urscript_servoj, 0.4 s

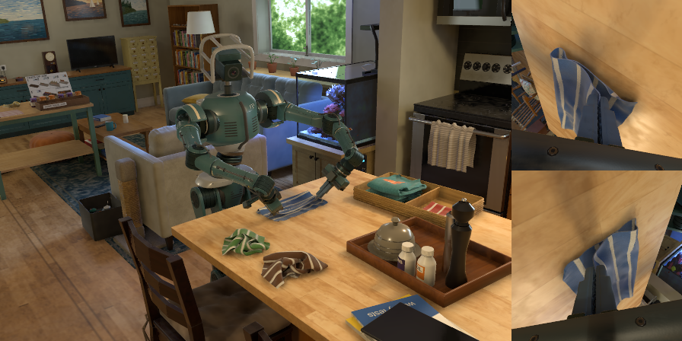R joints 81 26 -95 51 129 -91 -63, 515 -138 39, -44 49 -75, -87 -3 48, 2. L joints 80 27 -94 57 128 -86 -56, 507 115 36, -41 -51 -75, 87 2 -49, 2. Torso joints 464. Base. Camera 1956 -1214 843, -77 54 -33, 58 81 -5
servoj([1.4093, 0.4584, -1.6631, 0.8962, 2.2436, -1.5840, -1.0937]) # right
rq_move(251) # right
servoj([1.3953, 0.4739, -1.6458, 0.9962, 2.2305, -1.5026, -0.9811]) # left
rq_move(251) # left
set_torso([0.464])
set_base([0.000, 0.000, 0.0000])

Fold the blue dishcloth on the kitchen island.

servoj([1.3803, 0.3328, -1.6612, 0.6432, 2.2587, -1.7001, -1.1684]) # right
rq_move(254) # right
servoj([1.3689, 0.3676, -1.6420, 0.7778, 2.2537, -1.6126, -1.0414]) # left
rq_move(255) # left
